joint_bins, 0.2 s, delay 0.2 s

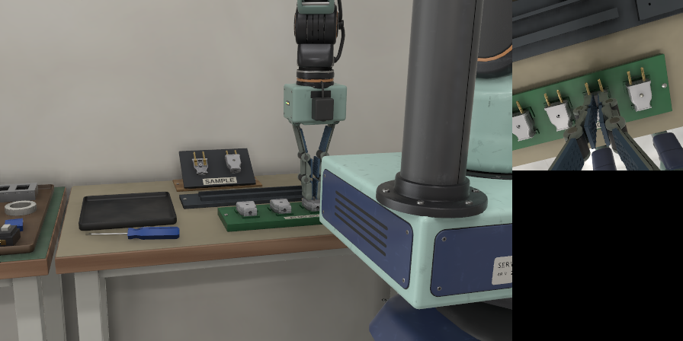R joints -36 35 -33 123 35 32 -22, 426 51 901, 0 -1 -100, -1 -100 1, 5. Torso joints 408. Base. Camera -486 393 1179, 94 -24 -25, -25 -97 1

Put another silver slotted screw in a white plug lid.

128 128 128 128 128 128 128 27 128 128 128 128
